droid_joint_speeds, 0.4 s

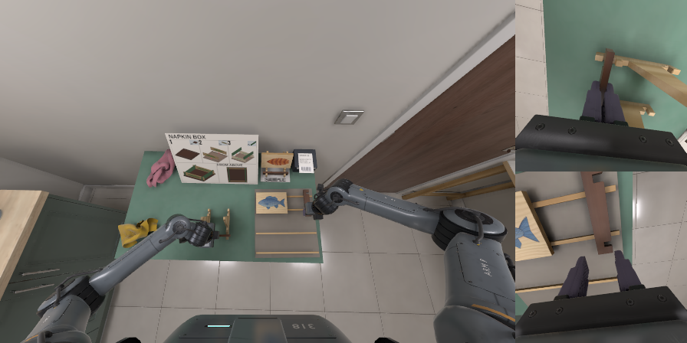R joints 50 47 -98 94 -53 -27 -51, 344 -252 930, -2 2 -100, 2 -100 -2, 43. L joints 2 42 -48 105 -62 -57 23, 239 207 920, 0 -1 -100, 100 1 0, 8. Torso joints 774. Base. Head 0 69. Camera 216 0 1801, 36 0 -93, 0 -100 0

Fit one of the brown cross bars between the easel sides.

[-0.03, -0.03, -0.02, -0.07, 0.05, -0.03, 0.00, 0.54, 0.00, 0.00, -0.05, -0.08, 0.15, 0.03, -0.13, 1.00, 0.000, 0.000, 0.000, 0.000, 0.00, 0.00]
